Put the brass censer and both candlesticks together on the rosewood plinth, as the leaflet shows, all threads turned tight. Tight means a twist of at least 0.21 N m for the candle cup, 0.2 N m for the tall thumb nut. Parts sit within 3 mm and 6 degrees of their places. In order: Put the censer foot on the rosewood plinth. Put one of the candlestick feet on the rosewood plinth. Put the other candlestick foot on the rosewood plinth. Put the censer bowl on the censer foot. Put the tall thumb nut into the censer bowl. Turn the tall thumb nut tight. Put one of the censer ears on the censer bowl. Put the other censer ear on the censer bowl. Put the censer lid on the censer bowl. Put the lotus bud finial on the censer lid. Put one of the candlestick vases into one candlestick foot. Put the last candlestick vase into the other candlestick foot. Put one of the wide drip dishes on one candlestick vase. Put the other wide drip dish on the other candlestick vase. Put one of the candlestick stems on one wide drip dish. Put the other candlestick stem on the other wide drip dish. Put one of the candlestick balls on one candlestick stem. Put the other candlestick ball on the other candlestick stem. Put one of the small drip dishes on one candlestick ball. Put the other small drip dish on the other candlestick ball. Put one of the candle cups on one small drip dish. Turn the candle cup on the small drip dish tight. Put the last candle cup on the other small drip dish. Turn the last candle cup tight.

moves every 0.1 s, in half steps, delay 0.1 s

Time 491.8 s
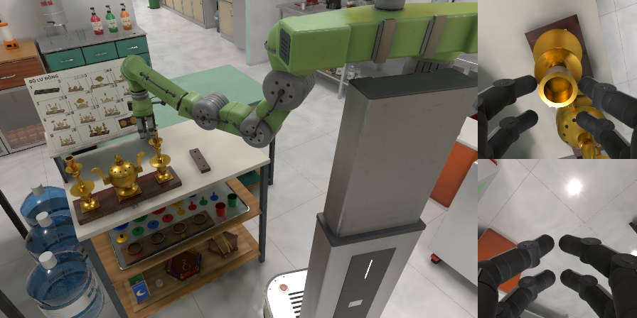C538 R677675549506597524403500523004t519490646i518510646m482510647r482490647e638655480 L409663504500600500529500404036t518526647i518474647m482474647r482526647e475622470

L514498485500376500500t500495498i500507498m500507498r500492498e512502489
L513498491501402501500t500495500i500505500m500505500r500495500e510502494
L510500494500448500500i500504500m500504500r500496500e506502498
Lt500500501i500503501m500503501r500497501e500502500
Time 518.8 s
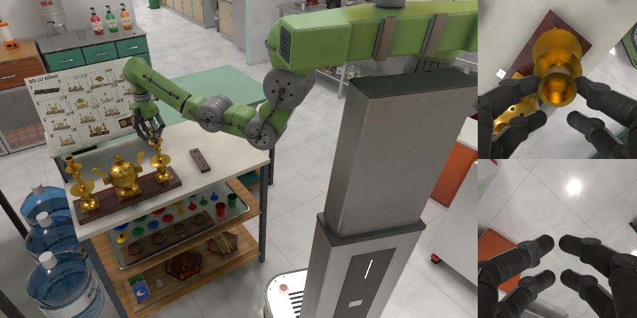C538 R677675549506597524403500523004t519490646i518510646m482510647r482490647e639655480 L412663501500600500593500462026t519521647i518478647m482483647r482517647e478623468

L500500500500518500500t500465481i500545472m500536475r500463475
L493498504500564500500t500468483i500542474m500526483r500474483
L490498509500604500500t500469484i500542476m500525485r500475485
L489498515500622500500t500471485i500540477m500523486r500477486
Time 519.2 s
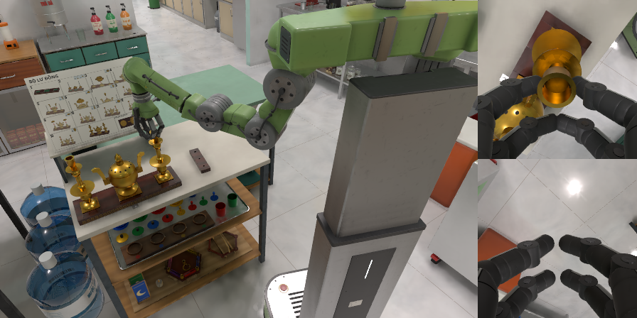C538 R677675549506597524403500523004t519490646i518510646m482510647r482490647e639655480 L411663501500600499584499446022t519518646i518480646m482495641r482505641e477622468

L493498517500624500500t500471486i500539479m500522487r500478487
L496498517501624499500t500472486i500538479m500521487r500479487
L502498517501624499500t499473487i500537480m500520488r500479488
L506498519501624501500i500536481m500520489r500480489
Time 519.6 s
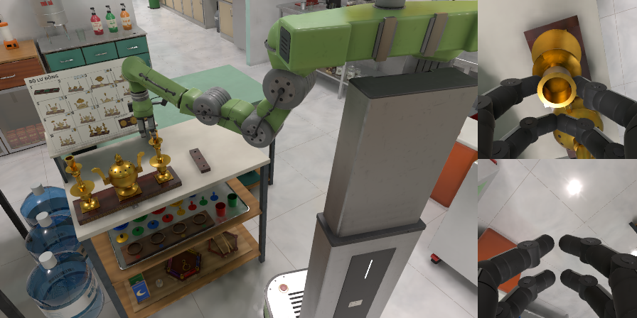C538 R677675549506597524403500523004t519490646i518510646m482510647r482490647e639655480 L409664504500600499513499401022t519518647i518480647m482495641r482505641e476617470

L510498518501624501500e507494507
L513498515500626500500t500474488i500536482m500519489r500481489e507502507
L516498512500626500500i500535482m500519489e508504506
L521498508500624500500t500475489m500518490r500482490e513504502
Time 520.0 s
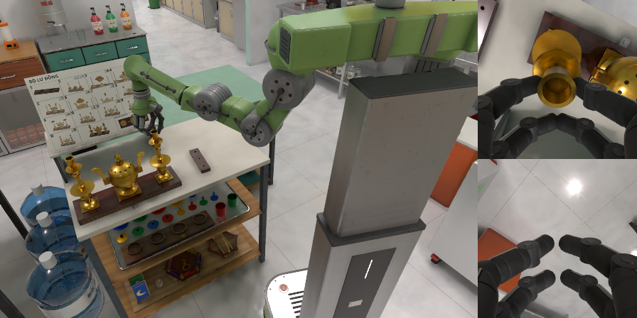C538 R677675549506597524403500523004t519490646i518510646m482510647r482490647e639655480 L410664508500600500423500436022t518518647i518480647m482495642r482505642e477615471

L522498504500624500500i500534483e513504499
Re500502500 L521498500500624500500e514502498
L522498494500624500500t500476489i500533484m500517491r500483491e514504495
L522498491499626499500e513506494
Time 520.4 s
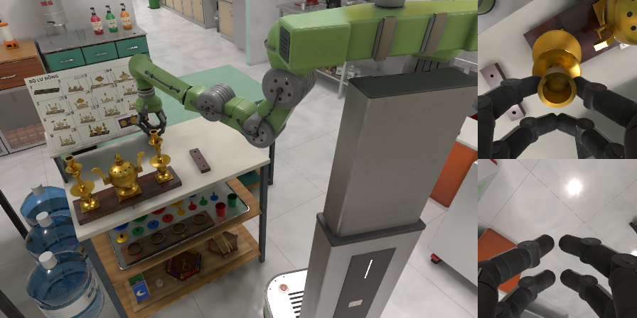C538 R677675549506597524403500523004t519490646i518510646m482510647r482490647e639655480 L414664509499600500402500518022t518518647i518480647m482495642r482505642e480615471

Re501502501 L519498488499626499500i500532484m500516491r500484491e513500491
L515498484501624499500e512502489
Re501504501 L512498481501624499500e511502488
L508498479500626500500e508502491
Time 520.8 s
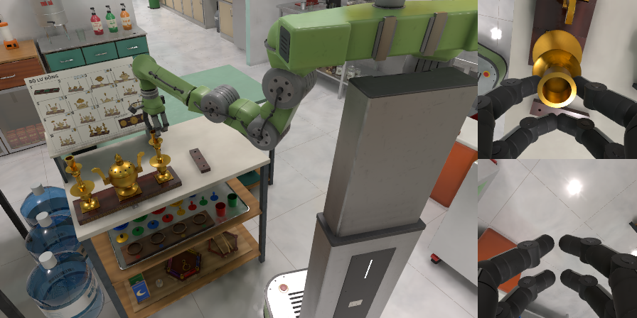C538 R677675549506597524403500523004t519490646i518510646m482510647r482490647e639656480 L417664508500600500442500582023t519518647i518480647m482495642r482505642e482616469

L505498482499608499500e505504493
L505498488499562499500e502502496
L503498495500522500500
hold
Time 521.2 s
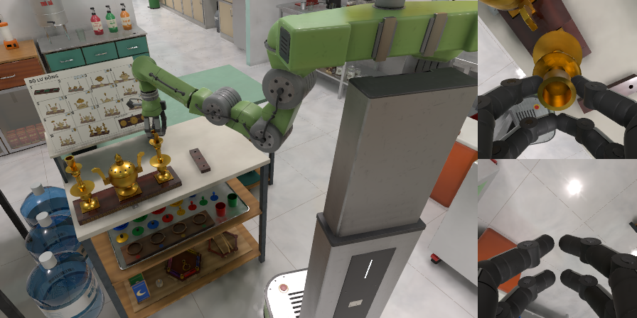C538 R677675549506597524403500523004t519490646i518510646m482510647r482490647e639656480 L418663505500600500510500600022t519518647i518480646m482495642r482505642e484617467

hold
hold
L504498496500516500500
L506498495500530500500
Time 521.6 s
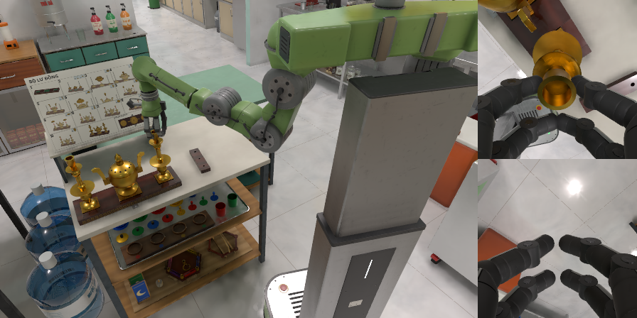C538 R677675549506597524403500523004t519490646i518510646m482510647r482490647e639656480 L418664505500600500511500599022t519518647i518480646m482495642r482505642e484617467

L504498496500524500500
hold
L503498497
hold
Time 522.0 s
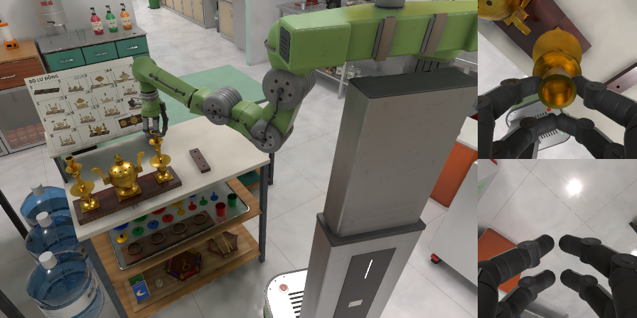C538 R677675549506597524403500523004t519490646i518510646m482510647r482490647e639656480 L418664504500600500524500597022t520518647i518480646m482495642r482505642e484616467

L503498497499504501500
L503498495499518501500e499506501
L502498493500528500500
L503498495500522500500
L503498497499510499500t499478490i501532485
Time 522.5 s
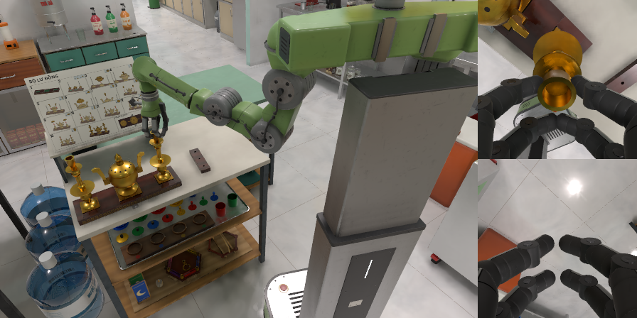C538 R677675550506597524403500523004t519490646i518510646m482510647r482490647e639656480 L418664504500600500534500594021t519517646i518481646m482495642r482505642e484617467

L503500497i501531485
Lt499479491i501531486m500515492r500485492
Lt499484493i501524490m500511494r500488494
Lt500495498i500508497m500504498r500496498
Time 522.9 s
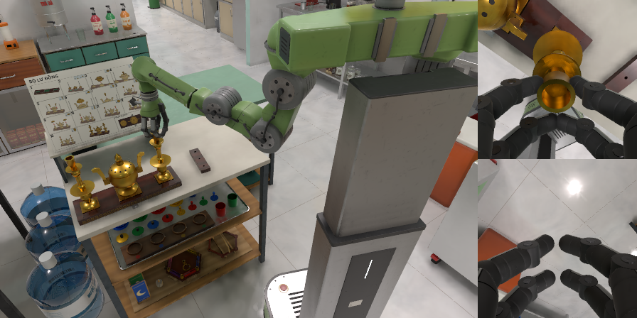C538 R677675549506597524403500523004t519490646i518510646m482510647r482490647e639656480 L418663503500600499538501593021t519517646i518480646m482495642r482505642e484616467

Lt500501500i500499500m500499500r500501500
Lt500501500m500499500r500501500
Lt500502500i500499500m500499500r500501500
Lt500502500i500499500m500498500r500502500
Lt499505500i500496500m500492501r500508501
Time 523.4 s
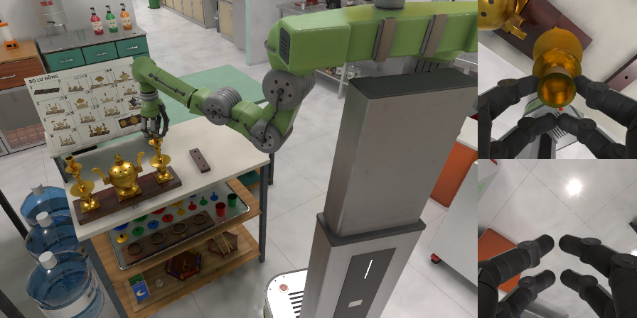C538 R677675550506597524403500523004t519490646i518510646m482510647r482490647e639656480 L418664503500600499538501592027t520521647i518477647m482492642r482508643e484616467

Lt499509500i500491500m500484503r500516503
Lt499507499i500493499m500484503r500516503
Lt500503500i500497500m500488503r500512503
Li500502500m500493502
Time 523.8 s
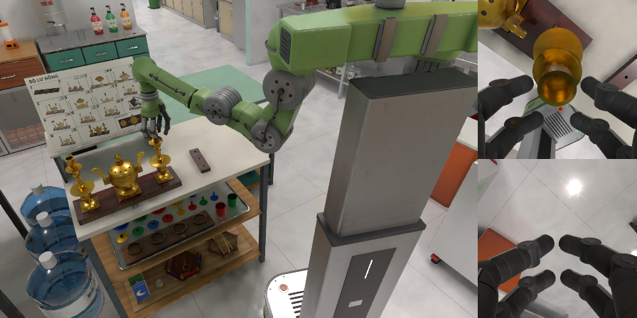C538 R677675549506597524403500523004t519490646i518510646m482510647r482490647e639656480 L418664503500600499538501593042t518528646i518470646m482478645r482522645e484616467

Li500502500r500504501
hold
Lm500499500
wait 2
L501498499501500501500t500498499i500502499m500503499r500497499
L500496500501492501500t500494498i500508498m500509498r500492498
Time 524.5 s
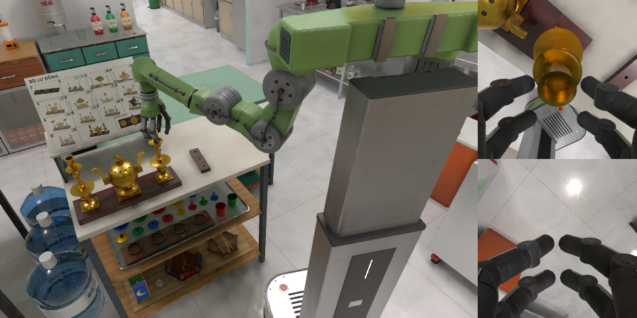C538 R677675549506597524403500523004t519490646i518510646m482510647r482490647e639656480 L418664503500600499538501593040t519528647i518472646m482473647r482527647e484616467

Re499494499 L501496504503454500500t500498500i500502500m500502500r500498500
L502498511503412500500t500501501i500499501m500498501r500502501
L503500516500388500500
L501500516500390500500
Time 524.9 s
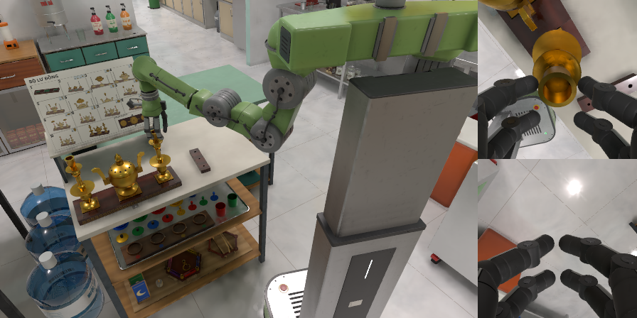C538 R677675549505597524403500523004t519490646i518510646m482510647r482490647e639655480 L418663506500600500487500599036t519526647i518474646m482475647r482526647e483619468

L499498511500428500500
L500498503500472500500
hold
hold
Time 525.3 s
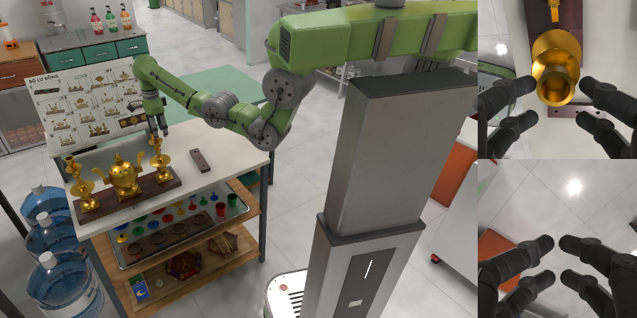C538 R677675550506597524403500523004t519490646i518510646m482510647r482490647e639655480 L417663507500600500456500590037t519526647i518474646m482474647r482526647e482621469

hold
hold
L503500497
L502500496t500497500i500502500m500503500r500497500
Lt500491500i500508500m500509500r500491500
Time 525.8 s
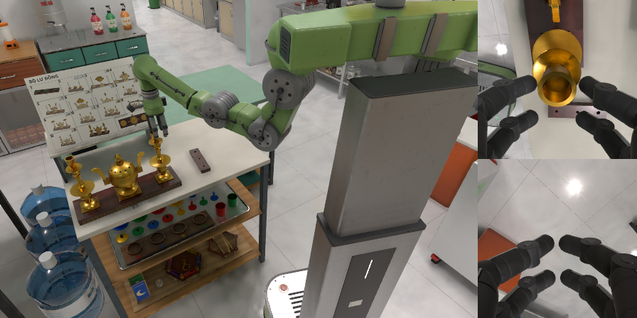C538 R677675549506597524403500523004t519490646i518510646m482510647r482490647e639655480 L417663507500600500456500590037t519526647i518474646m482474647r482526647e482621469

L500498497500498500500t500493500i500506500m500505500r500494500
Lt500491497i500513496m500514496r500487496
Lt500480491i500528488m500528487r500473487
L503498497t500470484i500541476m500539476r500461476
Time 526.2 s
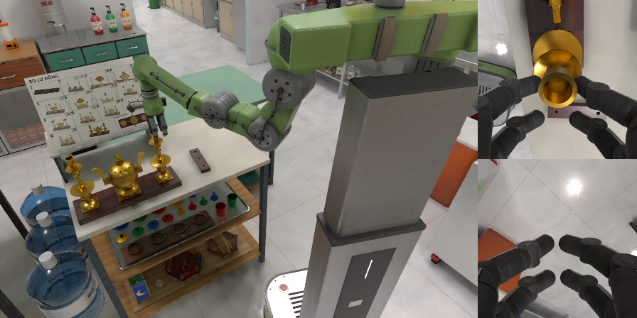C538 R677675549506597524403500523004t519490646i518510646m482510647r482490647e639655480 L417664507500600500456500590025t519520647i518479646m482482646r482518646e482621469

Lt500469483i500542474m500531479r500469479
Lt500467482i500544473m500528481r500472482
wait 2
Lr500472482
L503496497500506500500
L503496492500540500500
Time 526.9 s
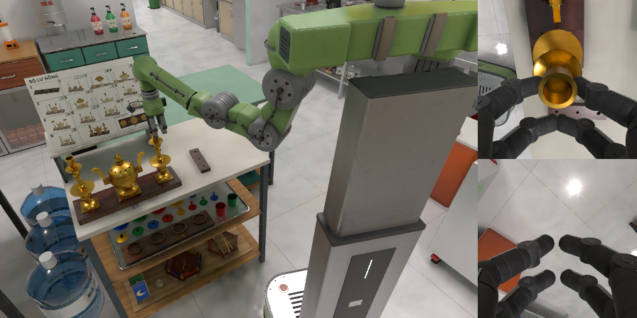C538 R677675550506597524403500523004t519490646i518510646m482510647r482490647e639655480 L417664507500600500456500590021t519519646i518481645m482495641r482505641e482621469

L505494488500568500500
L505494488501556501500
L503494495
hold
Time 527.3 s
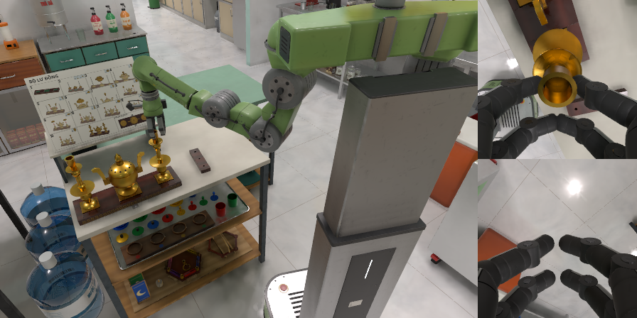C538 R677675549506597524403500523004t519490646i518510646m482510647r482490647e639655480 L418664505500600500487500599021t520518646i518481646m482495641r482505641e483619468

hold
L502494496499518501500
L503492495499532501500
L502492496499526501500
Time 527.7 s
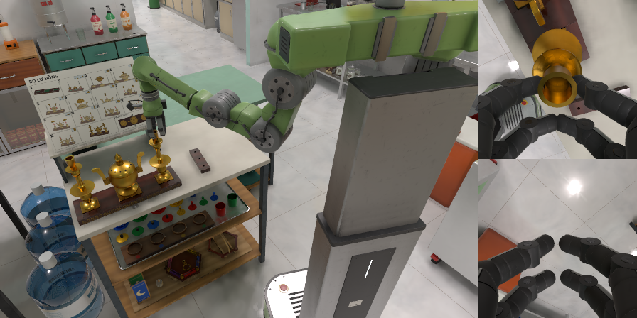C538 R677675550506597524403500523004t519490646i518510646m482510647r482490647e639655480 L418664505500600500492500600021t520518646i518481646m482495641r482505641e483619468

L503494497501512501500
L501494499
Lt498469483i501545472
L501492499500504500500i501544472
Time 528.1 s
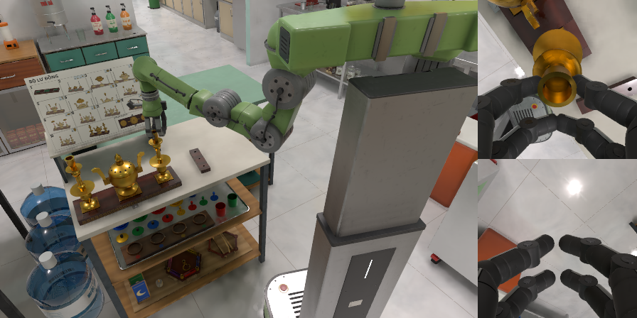C538 R677675549506597524403500523004t519490646i518510646m482510647r482490647e639655480 L418664505500600500503500600021t520518646i518481646m482495641r482505641e483618468

L502492496500518500500i501545472
L502492496501530501500i501545472
L502492496501526501500i502545472
Li502544472
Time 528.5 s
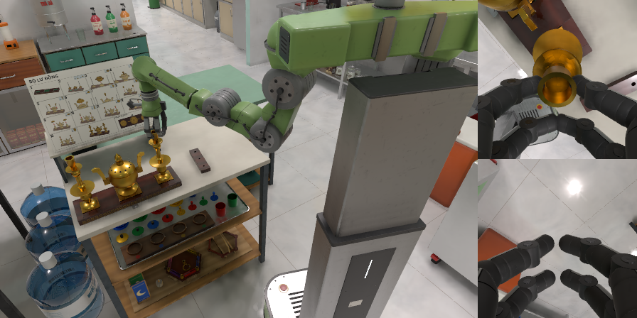C538 R677675550506597524403500523004t519490646i518510646m482510647r482490647e639655480 L418664504500600500513500599022t520518646i518481646m482495641r482505641e483617467

Li502544472
Li502544472
L503492497501506501500i502545472
L502492496501518501500i502545472
